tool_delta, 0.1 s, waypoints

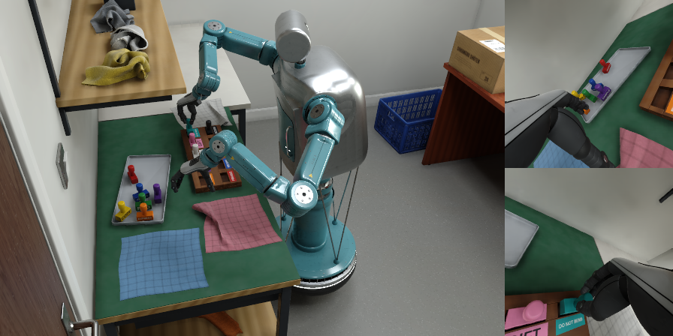R -254 1010 1629, 1 100 0, -88 1 47, 13, tips 15 31 124, 22 57 125, 4 61 126. L -181 984 1172, 1 100 0, 100 -1 -9, 96, tips 15 12 123, 21 -106 124, 4 -106 125. Base. Camera 1901, 1 61 79, 100 -1 0

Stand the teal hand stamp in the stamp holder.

R500500500500500500487t501515495i499492497m501491496 L500500500500500500500t500500500m500499500 B500500500
